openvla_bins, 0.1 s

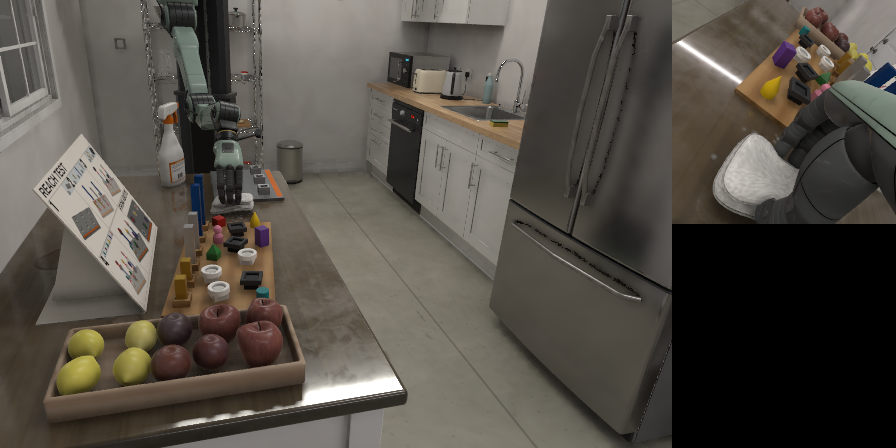R -300 -83 1456, -3 96 29, 19 29 -94, 50, tips 19 17 149, 27 86 151, 5 86 151, -16 91 146. Base. Camera 1462, 4 -92 -39

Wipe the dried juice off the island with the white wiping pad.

133 132 134 128 128 128 77 128 128 128 128 128 128 128 128 128 128 128 128 128 128 128
